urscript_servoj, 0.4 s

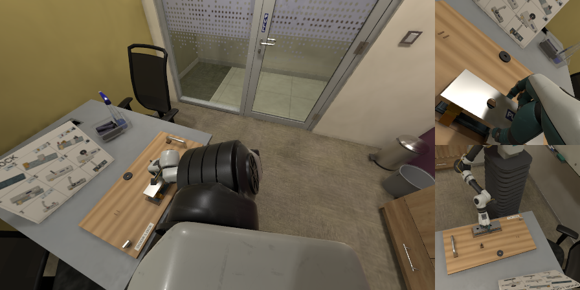R joints -25 36 108 13 -47 34, 339 -407 85, 1 1 -100, 97 -25 0, 37, tips 16 10 124, 15 79 125, 7 45 63, -10 43 56, -22 42 51. Torso joints 448. Base. Head -83 51. Camera -1 -81 796, 7 -63 -78, -99 -12 0
servoj([-0.4282, 0.6328, 1.8881, 0.2314, -0.8273, 0.6008])
rq_move(157)
set_thumb([0.016, 0.010, 0.124])
set_index([0.015, 0.079, 0.125])
set_middle([0.007, 0.045, 0.063])
set_ring([-0.010, 0.043, 0.056])
set_little([-0.022, 0.042, 0.051])
set_torso([0.448])
set_base([0.000, 0.000, 0.0000])
set_head([-1.4515, 0.8861])

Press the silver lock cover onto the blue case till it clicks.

servoj([-0.4476, 0.6180, 1.8885, 0.2023, -0.8113, 0.6064])
rq_move(198)
set_thumb([0.016, 0.031, 0.122])
set_index([0.017, 0.058, 0.121])
set_ring([-0.011, 0.043, 0.055])
set_little([-0.021, 0.041, 0.051])
